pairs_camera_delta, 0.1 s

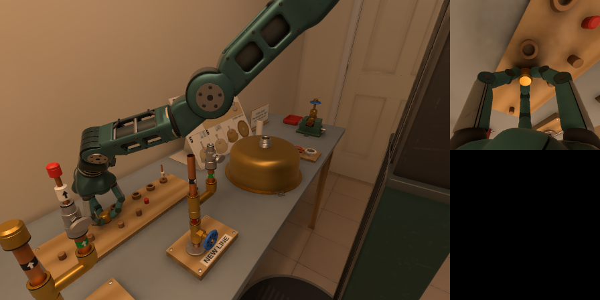R -332 180 619, 0 90 44, 84 24 -49, 20, tips 0 -18 152, 16 9 152, -15 9 152. Base. Camera 467, 1 -90 -44

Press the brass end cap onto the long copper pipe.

position x=+0 y=-2 z=+0 grip=-16 thumb thumb_x=+0 thumb_y=+28 thumb_z=-17 index index_x=-34 index_y=-19 index_z=-26 middle middle_x=+32 middle_y=-18 middle_z=-26 | base forward=+0 left=+0 turn_left=+0.0
